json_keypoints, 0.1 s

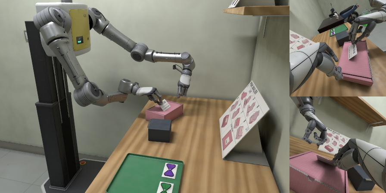R 578 25 914, 63 6 -78, 75 -31 58, 0, tips 18 45 134, 26 55 135, 8 55 135, -11 47 60. L 683 125 921, -23 -8 -97, -11 99 -5, 10, tips 17 -32 122, 18 -69 123, 7 -47 80, -11 -44 71. Base. Camera 764 -1250 1430, -20 92 -35, 98 21 -1
{"right": {"points": [502.9, 18.0, 1007.6, 570.4, 28.1, 908.4, 585.5, 21.9, 920.1], "thumb": [17.6, 44.7, 133.6], "index": [26.0, 54.8, 135.3], "middle": [8.2, 55.1, 135.0], "ring": [-10.7, 46.8, 60.3]}, "left": {"points": [711.3, 134.7, 1036.8, 681.6, 140.0, 919.7, 684.9, 110.4, 921.4], "thumb": [16.6, -32.1, 122.1], "index": [18.0, -69.3, 123.5], "middle": [6.8, -47.0, 80.4], "ring": [-10.6, -43.6, 71.3]}, "base": [0.0, 0.0, 0.000]}

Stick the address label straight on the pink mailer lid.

{"right": {"points": [495.5, 15.3, 997.7, 563.1, 25.4, 898.6, 578.1, 19.2, 910.3], "thumb": [12.7, 76.9, 117.5], "index": [21.3, 38.3, 127.3], "middle": [5.5, 42.6, 127.7], "ring": [-10.6, 46.1, 60.4]}, "left": {"points": [711.4, 134.6, 1036.8, 681.7, 139.8, 919.7, 684.9, 110.5, 921.3], "thumb": [16.9, -32.6, 122.2], "index": [18.1, -69.0, 123.1], "middle": [6.8, -47.0, 80.5], "ring": [-10.6, -43.5, 71.7]}, "base": [-0.1, 0.0, 0.000]}
